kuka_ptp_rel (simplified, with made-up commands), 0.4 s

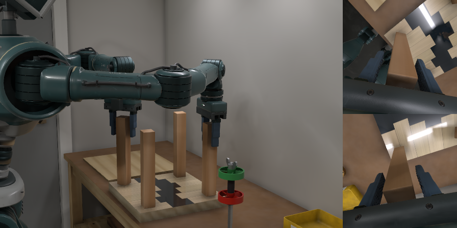R joints 87 29 -85 74 -93 93 -129, 556 -164 202, -1 1 -100, 11 99 0, 56. L joints 88 25 -88 115 -91 92 128, 360 42 202, 0 0 -100, 62 -78 0, 58. Torso joints 436. Base. Camera -153 -1319 549, 44 88 -20, 89 -45 0

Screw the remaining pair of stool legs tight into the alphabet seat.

R: PTP_REL {A1 -0.61, A2 0.07, A3 0.57, A4 0.21, A5 -0.72, A6 0.01, A7 31.91}
R: GRIP(29.9)
L: PTP_REL {A1 0.32, A2 -0.01, A3 -0.72, A4 -0.01, A5 0.01, A6 -0.61, A7 -31.63}
L: GRIP(29.9)
SET_torso({t1 2.1})
